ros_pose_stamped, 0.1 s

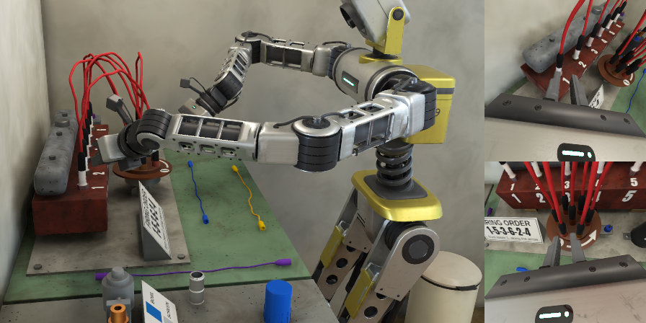R 541 -80 147, 71 20 -67, 31 -95 5, 19. L 687 157 190, 53 -66 -53, -80 -59 -7, 19. Base. Camera 571 1270 608, -15 -92 -35, -99 14 4
right_pose: {position: {x: 0.5408, y: -0.0796, z: 0.1470}, orientation: {x: -0.901, y: -0.155, z: -0.402, w: 0.040}}
right_gripper: {position: 0.0194}
left_pose: {position: {x: 0.6869, y: 0.1565, z: 0.1905}, orientation: {x: 0.772, y: -0.409, z: 0.447, w: 0.192}}
left_gripper: {position: 0.0194}
base: {forward: 0.0000, left: 0.0000, turn_left: 0.000}

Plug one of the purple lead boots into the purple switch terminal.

right_pose: {position: {x: 0.5278, y: -0.0881, z: 0.1497}, orientation: {x: -0.907, y: -0.209, z: -0.364, w: 0.025}}
left_pose: {position: {x: 0.6569, y: 0.1729, z: 0.1907}, orientation: {x: 0.739, y: -0.477, z: 0.427, w: 0.210}}
base: {forward: 0.0001, left: 0.0000, turn_left: 0.000}
